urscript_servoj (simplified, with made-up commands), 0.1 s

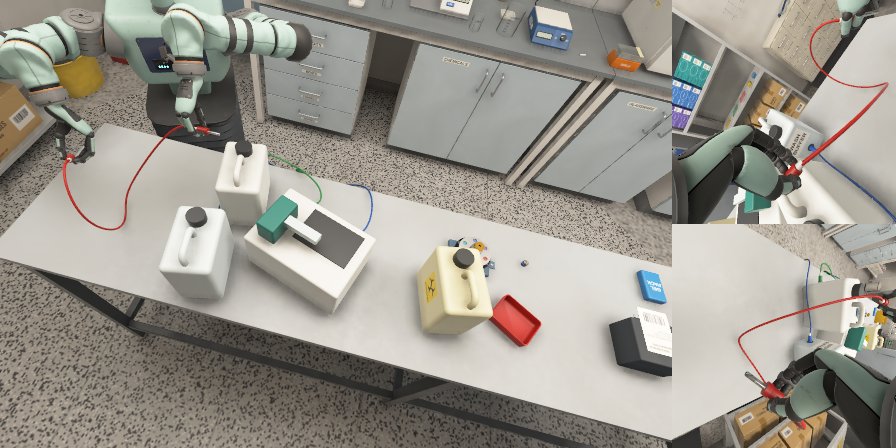R joints 97 65 -53 101 115 -104 -11, 569 -195 222, 54 -46 -71, 13 88 -46, 10, tips 12 29 105, 20 51 105, 6 52 105. L joints 113 53 -63 92 116 -111 74, 553 95 268, 2 22 -98, -92 37 6, 9, tips 12 -28 104, 21 -49 106, 5 -50 105. Torso joints 204. Base. Camera 1198 223 853, -50 20 -85, 20 97 11
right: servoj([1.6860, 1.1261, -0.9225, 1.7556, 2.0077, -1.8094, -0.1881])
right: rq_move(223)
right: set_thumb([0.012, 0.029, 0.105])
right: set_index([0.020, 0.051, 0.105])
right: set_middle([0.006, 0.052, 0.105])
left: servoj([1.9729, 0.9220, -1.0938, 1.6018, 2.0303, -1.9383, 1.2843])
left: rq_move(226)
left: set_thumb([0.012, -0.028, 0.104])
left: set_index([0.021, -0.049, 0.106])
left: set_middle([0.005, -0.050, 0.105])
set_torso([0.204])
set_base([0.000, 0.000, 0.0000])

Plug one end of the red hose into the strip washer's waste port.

right: servoj([1.6902, 1.1297, -0.9227, 1.7849, 2.0206, -1.8542, -0.2997])
right: rq_move(255)
right: set_thumb([0.014, 0.042, 0.101])
right: set_index([0.018, 0.042, 0.102])
right: set_middle([0.005, 0.046, 0.102])
left: servoj([1.9737, 0.9802, -1.0681, 1.6192, 2.1001, -1.9568, 1.2219])
left: rq_move(255)
left: set_thumb([0.015, -0.046, 0.097])
left: set_index([0.018, -0.037, 0.101])
left: set_middle([0.005, -0.044, 0.102])
set_base([0.000, 0.000, 0.0005])
